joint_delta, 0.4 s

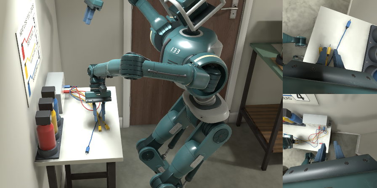R joints 145 67 -109 103 -73 96 -154, 431 -341 360, 38 7 -92, 17 -98 0, 27. L joints 106 0 -123 85 -78 88 -19, 451 65 60, 4 48 -87, 100 -9 0, 22. Torso joints 330. Base. Camera 645 1280 966, -25 -81 -53, -96 28 3

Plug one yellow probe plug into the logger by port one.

L482498489497485485502500 B500500500
